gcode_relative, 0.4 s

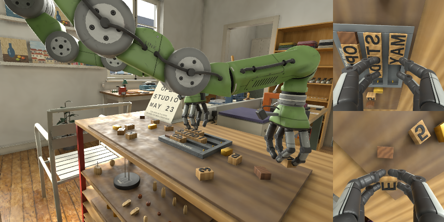R 601 -428 63, 0 0 -100, 53 85 0, 2, tips 18 -12 142, 18 6 141, -18 25 146, -18 -25 146. L 608 -90 72, 2 -16 -99, 99 11 1, 44, tips 19 30 147, 18 -30 147, -18 -27 146, -18 27 146. Base. Camera 42 -614 285, 60 78 -20, 80 -60 3

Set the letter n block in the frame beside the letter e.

T1 G91 G1 X-18.8 Y61.7 Z7.5 A0.0 B-0.2 C28.7 S2.0
T2 G91 G1 X-52.3 Y31.6 Z0.6 A2.3 B0.4 C1.0 S43.7
T2 M100 (middle) 0.0 -1.5 0.1
